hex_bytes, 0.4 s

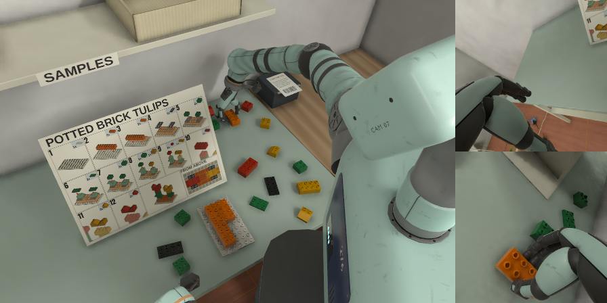R 47 846 911, 30 94 15, -84 34 -42, 32, tips 13 17 105, 20 61 106, 5 61 106. L -138 643 154, 0 100 0, 99 0 -16, 81, tips 13 10 103, 18 -89 104, 3 -90 105. Base. Camera 1630, 3 75 66, 100 -4 0

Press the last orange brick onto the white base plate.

80A80F826800800800DA08097E38038017E68018007F8802800800800800800800000800800800800800800800800800800800800
